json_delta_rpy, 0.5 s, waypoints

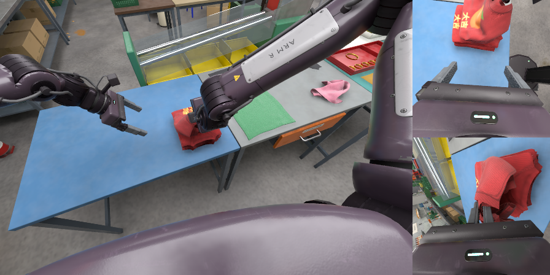R 533 -67 176, 72 11 -69, -68 -11 -73, 8. L 531 137 190, 9 -57 -82, -99 -15 0, 110. Base. Camera 125 -14 622, 54 -12 -83, -22 -98 0

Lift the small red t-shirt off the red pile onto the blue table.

{"right": {"position": {"x": 103.7, "y": 15.6, "z": 91.3}, "rotation": {"roll": -2.9, "pitch": 17.8, "yaw": -0.3}}, "left": {"position": {"x": 0.3, "y": 0.1, "z": -0.4}}, "base": {"forward": 0.2, "left": 0.0, "turn_left": 0.0}}
